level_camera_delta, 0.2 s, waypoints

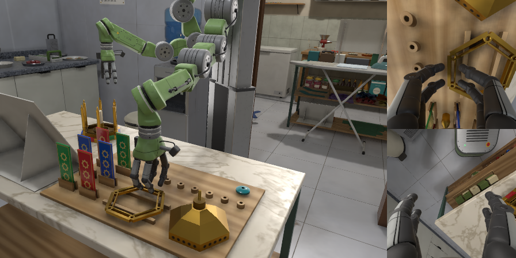R -431 314 1535, 0 100 0, 43 0 -90, 126, tips 18 -74 147, 18 74 147, -18 74 147, -18 -74 147. L -107 447 733, 0 100 1, -48 0 -88, 26, tips 18 21 146, 18 -21 147, -18 -21 147, -18 21 147. Base. Camera 1315, 1 35 94, 100 -3 0

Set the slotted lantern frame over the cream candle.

R500500500 L500514500500500500501t500500500i500500500m500500500r500499500 B500500500
